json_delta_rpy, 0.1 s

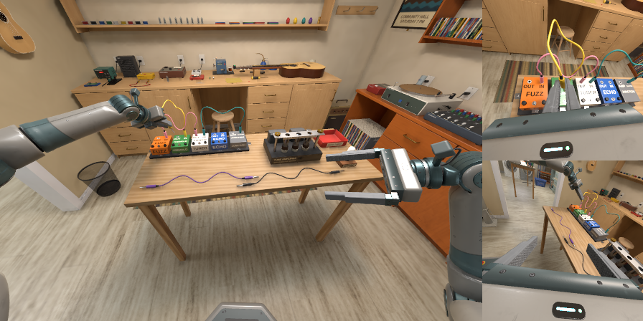R 461 -248 239, 35 84 -42, 94 -32 13, 128. L 847 383 178, 75 -10 -65, 15 -94 31, 13. Camera 139 2 578, 75 1 -67, 2 -100 0

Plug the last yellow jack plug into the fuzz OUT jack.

{"left": {"position": {"x": 7.1, "y": 22.4, "z": -5.3}, "rotation": {"roll": 4.2, "pitch": -0.7, "yaw": 0.4}, "grip": 0.00}}
